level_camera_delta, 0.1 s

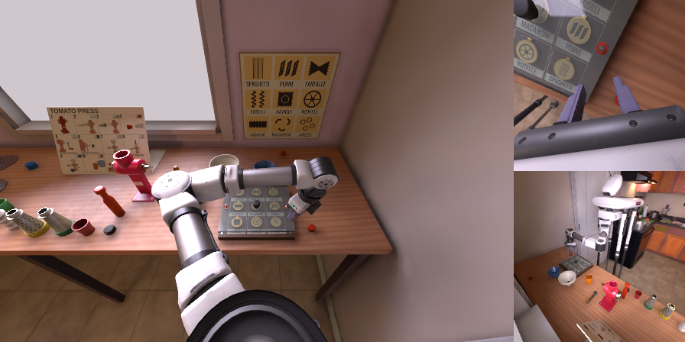R 136 537 363, -12 98 13, 77 1 63, 45. Base. Head 0 43. Camera 608, 0 68 73, 100 0 0

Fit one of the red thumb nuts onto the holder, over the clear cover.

R531511487491486491500 B500500500 E499499
